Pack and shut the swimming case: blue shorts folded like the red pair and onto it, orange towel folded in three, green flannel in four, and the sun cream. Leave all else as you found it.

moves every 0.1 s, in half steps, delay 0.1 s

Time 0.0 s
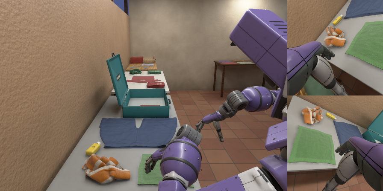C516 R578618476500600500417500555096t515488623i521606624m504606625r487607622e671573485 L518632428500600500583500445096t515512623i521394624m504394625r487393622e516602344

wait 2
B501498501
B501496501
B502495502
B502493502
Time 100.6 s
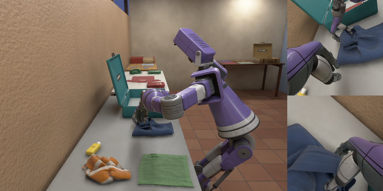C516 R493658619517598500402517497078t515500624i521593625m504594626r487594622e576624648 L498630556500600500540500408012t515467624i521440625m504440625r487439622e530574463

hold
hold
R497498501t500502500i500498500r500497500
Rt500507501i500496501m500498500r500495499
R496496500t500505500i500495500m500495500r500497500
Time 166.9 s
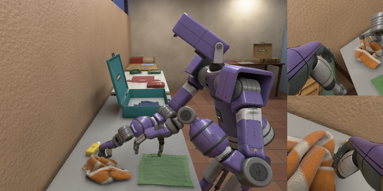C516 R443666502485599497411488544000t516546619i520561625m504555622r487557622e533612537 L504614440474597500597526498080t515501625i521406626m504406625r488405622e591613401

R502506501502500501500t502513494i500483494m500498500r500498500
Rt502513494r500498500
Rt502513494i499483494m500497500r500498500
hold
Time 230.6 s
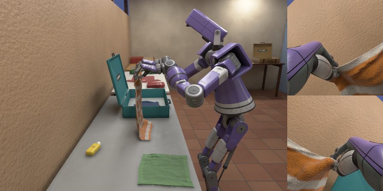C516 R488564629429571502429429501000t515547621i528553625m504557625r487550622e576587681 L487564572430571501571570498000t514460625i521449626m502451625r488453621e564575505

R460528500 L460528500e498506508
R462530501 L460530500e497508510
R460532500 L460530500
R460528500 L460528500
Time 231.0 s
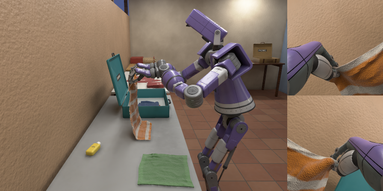C516 R479570629429571501429429501000t515547621i528553625m504557625r487550622e575588679 L478570572430571501571571498000t514460625i521449626m502451625r488453621e564576507

R462530501 L462532501
R462530501 L462530501
R462530501 L462530501
R462530501 L462532501
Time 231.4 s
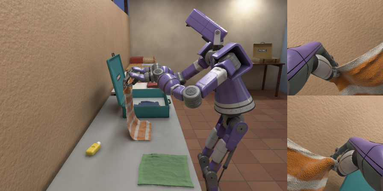C516 R470577629429571501429429501000t515547621i528553625m504557625r487550622e574589675 L469577573430571501571570498000t514460625i521449626m502451625r488453621e563578510

R462532501e489498486 L462532499
R462532501e489498486 L462532499
R462532499e489500481 L462532499
R462534499e488500479 L463532502
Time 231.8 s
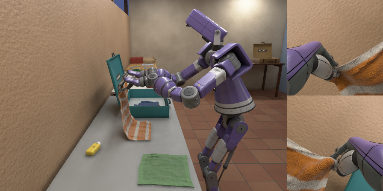C516 R462584629429571501429429501000t515547621i528553625m504557625r487550622e572589672 L461584573430571501571570498000t514460625i521449626m502451625r488453621e562580515

R462534501 L463532502
R464532500 L464534500
R464534500 L462534499e490498524
R464534500 L464534500
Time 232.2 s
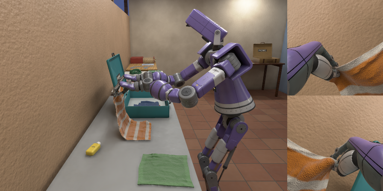C516 R454591629429571501429429501000t515547621i528553625m504557625r487550622e569589667 L453591573430571501571570498000t514460625i521449626m502451625r488453621e560581520

R463534502 L464532500
R463534502 L463536502
R464532500 L463534502
R464536500 L464536500
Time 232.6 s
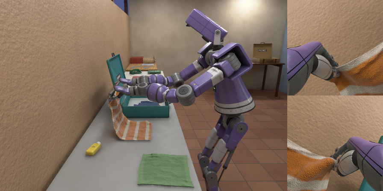C516 R446598630429571501429429501000t515547621i528553625m504557625r487550622e566588661 L445598573429571501571571498000t514460625i521449626m502451625r488453621e558581527

R466534501 L467532499
R479520501 L480518499
L494506499
hold
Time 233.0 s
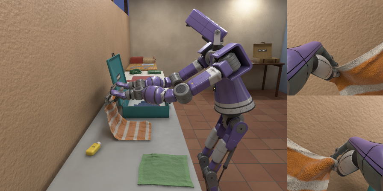C516 R440604630429571501429429501000t515547621i528553625m504557625r487550622e562586653 L439604573429571501571571498000t514460625i521449626m502451625r488453621e555580535

hold
hold
hold
L500500500
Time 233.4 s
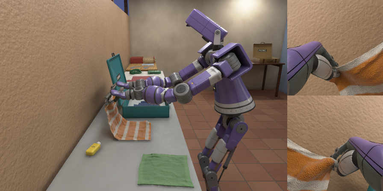C516 R440604630429571501429429501000t515547621i528553625m504557625r487550622e562586653 L439604573429571501571571498000t514460625i521449626m502451625r488453621e555580535

hold
hold
hold
hold
hold
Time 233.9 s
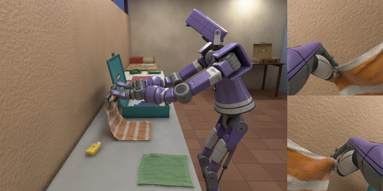C516 R440604630429571501429429501000t515547621i528553625m504557625r487550622e562586653 L439604573429571501571571498000t514460625i521449626m502451625r488453621e555580535

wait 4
R503500499 L504500500 B501500500
R507500499 L507500499 B503500500
R512500499 L510502498 B506500500
R512500499 L511500501 B507499501
R516502499 L515500501 B509499501
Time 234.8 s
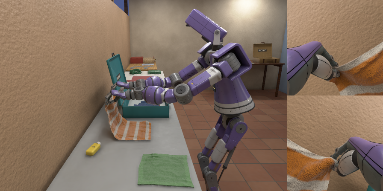C516 R440604630429571501429429501000t515547621i528553625m504557625r487550622e562587654 L439604573429571501571571498000t514460625i521449626m502451625r488453621e555581533

R522502500 L521500499 B510499501
R522500500 L523500498 B512499501
R523500498 L523500498e511506474 B513498501
R527500500 L525502499500502500500 B514498501
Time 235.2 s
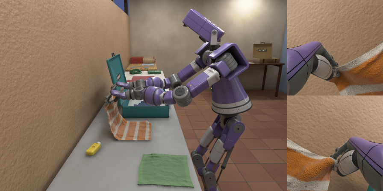C516 R440604629429571501429429501000t515547621i528553625m504557625r487550622e561590658 L439604573429571501571571499000t514460625i521449626m502451625r488453621e553583530

R530502499e519514520 L529502501 B515498501
R530498497500502500500e519512520 L531500500 B515499501
R532500498 L530500497 B516499501
R532502498 L530502497 B516498501
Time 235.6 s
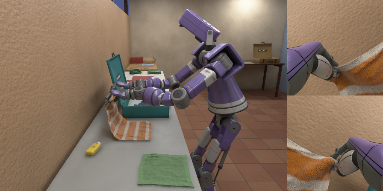C516 R440604630429571501429429501000t515547621i528553625m504557625r487550622e558593663 L439604573429571501571571498000t514460625i521449626m502451625r488453621e550585525

R530500499 L530498499 B516498501
R531502500 L531500500 B516498501
R530500499 L528500498 B515498501
R528500498 L528500498 B515498501
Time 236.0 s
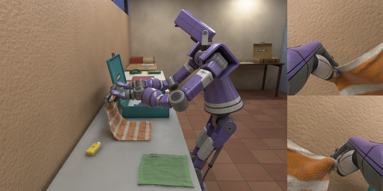C516 R440604630429571501429429502000t515547621i528553625m504557625r487550622e556596666 L439604573429571501571571498000t514460625i521449626m502451625r488453621e547587521

R530498499 L528500498 B514499501
R525500499 L523500498 B513499501
R523500498 L523500498 B511499501
R521500499 L521498499500502500500e507498486 B510499501
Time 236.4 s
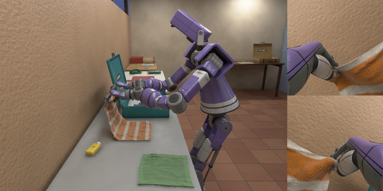C516 R440604630429571501429429501000t515547621i528553625m504557625r487550622e554599669 L439604573429571501571571499000t514460625i521449626m502451625r488453621e544589519

R518500500 L515500501e506496487 B509499501
R513500500 L512500499e504500491 B507499501
R509502500 L511502501e504502495 B505499500
R507500499 L509500500 B503500500
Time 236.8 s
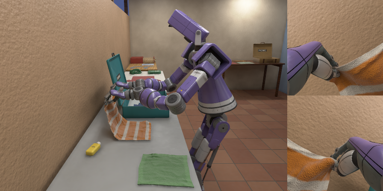C516 R439604629429571501429429501000t515547621i528553625m504557625r487550622e552600671 L438604573429571501571571498000t514460625i521449626m502451625r488453621e542589517

hold
L501502498
hold
hold
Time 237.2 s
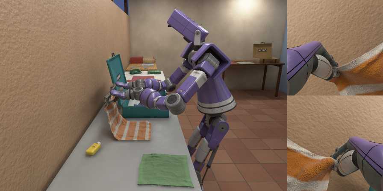C516 R440604629429571501429429501000t515547621i528553625m504557625r487550622e552600671 L439604573429571501571571498000t514460625i521449626m502451625r488453621e542589516

hold
R484514501 L485514499
R470526501 L469526500
R463534502 L462534501
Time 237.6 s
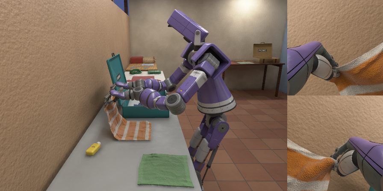C516 R439605629429571501429429501000t515547621i528553625m504557625r487550622e552600671 L438605573429571501571571498000t514460625i521449626m502451625r488453621e542589517

R463532502 L463532502
R465532503 L466532501
R465532503 L466532501
R468534502 L467534499
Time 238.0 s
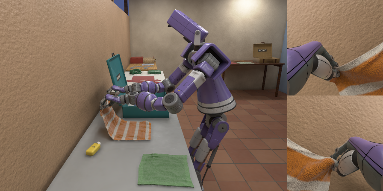C516 R431612630429571501429429501000t515547621i528553625m504557625r487550622e548600665 L429612573429571501571571498000t514460625i521449626m502451625r488453621e539590524

R470538501 L469536500
R475540501500502500500 L475540501
R484542501 L484544501e493502532
R496546500e500504473 L496546500e499506524
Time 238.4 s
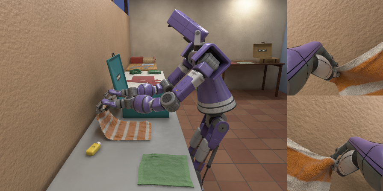C516 R424620630429571501429429501000t515547621i528553625m504557625r487550622e545599657 L423620573429571501571571498000t514460625i521449626m502451625r488453621e537591532

R504548500e506508478 L504546500e504510520
R512548499e512512481 L513548500
R518542500e512512493 L518542500
R527540500e519514507 L527540500
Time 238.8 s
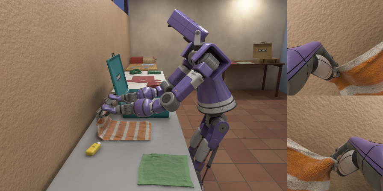C516 R424630630429571501429429501000t515547621i528553625m504557625r487550622e546600652 L423630573429571501571571498000t514460625i521449626m502451625r488453621e537593536

R533534501501500498500e524516514 L534532499
R539528502 L538528499499500497500
R542524501 L541526498
R542524501499500497500 L541524498
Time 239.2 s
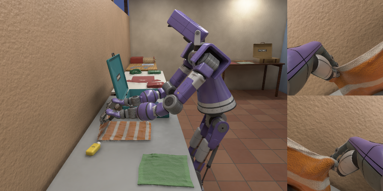C516 R430637630430571502429430501000t515547621i528553625m504557625r487550622e551604654 L429637573430571501571571498000t514460625i521449626m502451625r488453621e542597534

R540524500 L541524498501500498500
R540528500 L541528498
R539530502499500497500 L538530499499500497500
R538530501 L538530499499500497500
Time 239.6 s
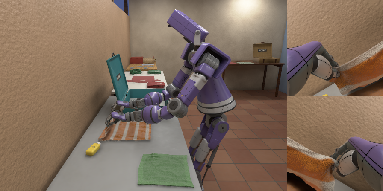C516 R440643630431572501428431501000t515547621i528553625m504557625r487550622e559608656 L439643573431572501572569498000t514460625i521449626m502451625r488453621e548601530

R536530500501500498500 L537530498
R536532500501500498500 L537532498502500496500
R536530500500500496500 L536530500500500496500e518508491
R536532500500500496500e524508510 L536534500e517508493
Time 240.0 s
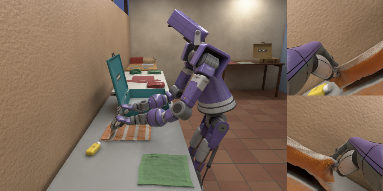C516 R448650630432573501427432501000t515547621i528553625m504557625r487550622e565611657 L447650572432573501573568499000t514459625i521449626m502451625r488453621e554604529

R533534501500500496500 L534534499500500496500
R533538501500500496500 L532536498501500494500
R529532501500500496500 L527532500500500496500
R518522500 L518524500
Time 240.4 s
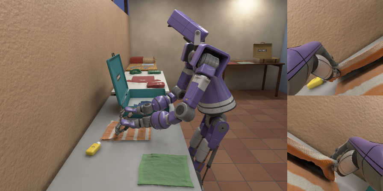C516 R456657630434575501425434501000t515547621i528553625m504557625r487550622e571613658 L455657572435576501576565499000t514459625i521449626m502451625r488453621e558606527

hold
R500502500
hold
hold
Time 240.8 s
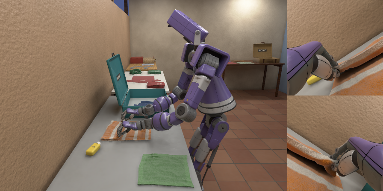C516 R458660630435576501424435501000t515547621i528553625m504557625r487550622e572614658 L457660572435576501576565498000t514459625i521449626m502451625r488453621e559607528

R489484499
R476470499
R469464500
R468466502
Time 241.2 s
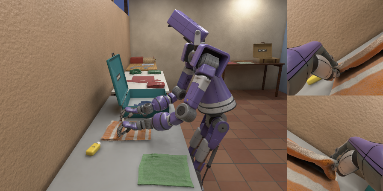C516 R456657630435576501424435502000t515547621i528553625m504557625r487550622e571613658 L457660572435576501576565498000t514459625i521449626m502451625r488453621e559607528

R466470501
R464474500
R475494501
R488510501
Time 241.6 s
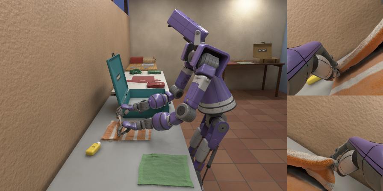C516 R448650630435576501424435501000t515547621i528553625m504557625r487550622e565611658 L457660572435576501576565498000t514459625i521449626m502451625r488453621e559607528

R506526501
R518536500
R524540501
R522536500
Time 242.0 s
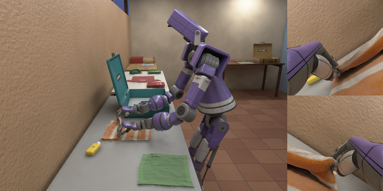C516 R449656630435576501424435501000t515547621i528553625m504557625r487550622e565611656 L457660572435576501576565498000t514459625i521449626m502451625r488453621e559607528

R515524501
hold
hold
hold
R497480501e499496515 L491480500
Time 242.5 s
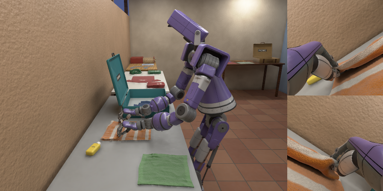C516 R452660630435576501424435501000t515547621i528553625m504557625r487550622e566612655 L457660572435576501576565498000t514459625i521449626m502451625r488453621e559607528

R496460500e497494528 L479460501
R491450500e496494527 L473450500
R489456499 L475456501
R485454499 L470454501
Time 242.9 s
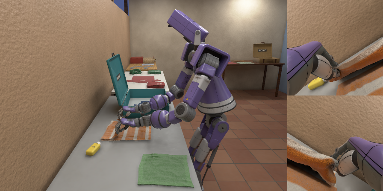C516 R451654630436576501424436502000t515547621i528553625m504557625r487550622e566611659 L453653572435576501576565498000t514459625i521449626m502451625r488453621e557605526

R482456500 L467456499
R479458501 L466458501
R476460499 L464460500
R473464500 L463464502
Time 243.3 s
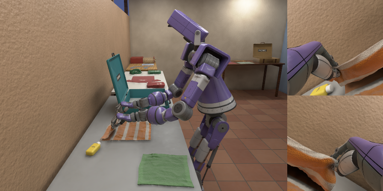C516 R447644630435576501424435501000t515547621i528553625m504557625r487550622e563609662 L447644572435576501576565498000t514459625i521449626m502451625r488453621e553602525

R466464501 L460464500e467478504
R462466501 L460466500e466476506
R457470501 L458470499
R455472500 L459474502
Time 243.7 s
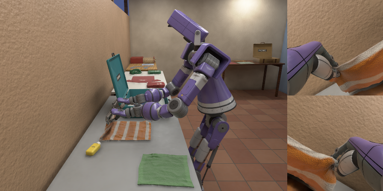C516 R441637631435576501424435501000t515547621i528553625m504557625r487550622e557606663 L439637572435576501576565498000t514459625i521449626m502451625r488453621e546598526

R453476499 L457476501
R451484500 L453484499
R448492501 L451490500
R448498501 L449498499
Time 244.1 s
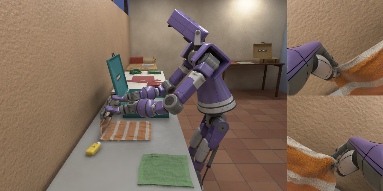C516 R430631631435576501424435501000t515547621i528553625m504557625r487550622e548601660 L428631573435576501576565498000t514459625i521449626m502451625r488453621e540594531

R448500501e453464464 L446500500
R445504502e449456455 L446506500
R453510501e450450448 L453510501
R472510497e467464464 L472510502
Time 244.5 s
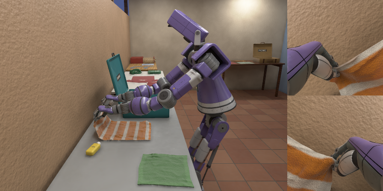C516 R418631631435576501424435501000t515547621i528553625m504557625r487550622e538593651 L417631573435576501576565498000t514459625i521449626m502451625r488453621e532588542

R492504498
hold
hold
hold
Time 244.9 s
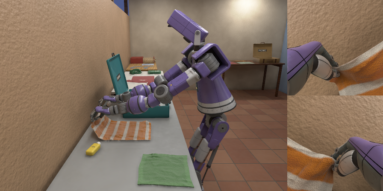C516 R415633631436576501424436501000t515547621i528553625m504557625r487550622e533589647 L414633573435576501576565498000t514459625i521449626m502451625r488453621e529585549

hold
hold
R499502502 L499500497
hold
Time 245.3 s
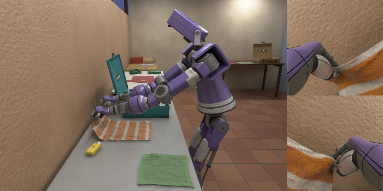C516 R415633631435576501424435501000t515547621i528553625m504557625r487550622e533589647 L414633573435576501576565498000t514459625i521449626m502451625r488453621e529585549

R500500500
hold
hold
hold
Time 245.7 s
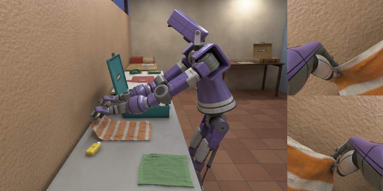C516 R415633631435576501424435501000t515547621i528553625m504557625r487550622e533588647 L413633573435576501576565498000t514459625i521449626m502451625r488453621e529585549

R516508499 L516508499
R533514501 L533514501
R544510502 L543510499
R542496501 L543496499
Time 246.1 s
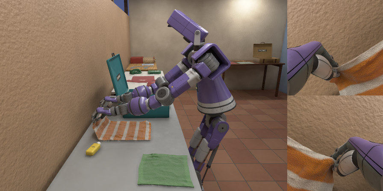C516 R418635631436577501423436502000t515547621i528553625m504557625r487550622e537593649 L417635573436577501577564498000t514459625i521449626m502451625r488453621e532589545

R545496500 L546496498
R546496498 L547496501e528518452
R546498498 L547500501
R545502500 L545504500
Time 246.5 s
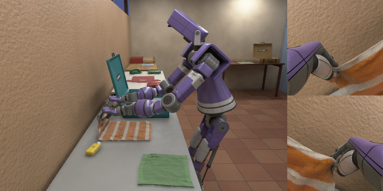C516 R428634631436576501424436502000t515547621i528553625m504557625r487550622e546600657 L427634573435576501576565498000t514459625i521449626m502451625r488453621e539595534

R545510500 L543508499
R543512499 L541510498
R542514501 L543514499
R540516500 L542516501
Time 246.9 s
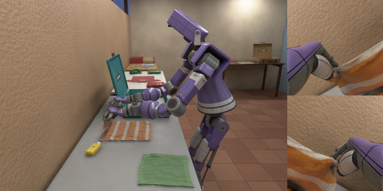C516 R437635631436576501424436501000t515547621i528553625m504557625r487550622e555605662 L436635572435576501576565498000t514459625i521449626m502451625r488453621e546598528

R538518499e531514513 L538520499
R538522501 L538524501
R536528500 L536526500
R534530499 L534528499e521510493
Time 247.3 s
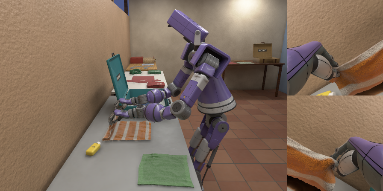C516 R446639630436576501424436501000t515547621i528553625m504557625r487550622e562608664 L445639572435576501576565498000t514459625i521449626m502451625r488453621e552602525

R531534500 L530534499e519508494
R528534498 L527534500
R527538500 L527538500
R524536501 L525536499
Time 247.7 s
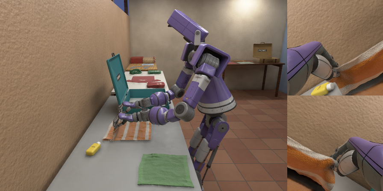C516 R453646630436576501424435501000t515547621i528553625m504557625r487550622e569612663 L452646572436576501576564498000t514459625i521449626m502451625r488453621e556604524

R522538500 L522540500
R519540498 L518540500
R516544499 L516542499
R513540500 L513540500
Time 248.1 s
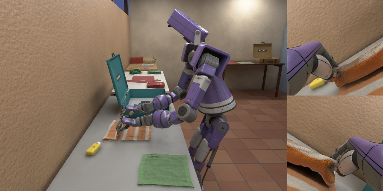C516 R458654630435576501424435501000t515547621i528553625m504557625r487550622e573614660 L456654572435576501576565498000t514459625i521449626m502451625r488453621e560607526

R509526500 L509526500
hold
hold
L500502500
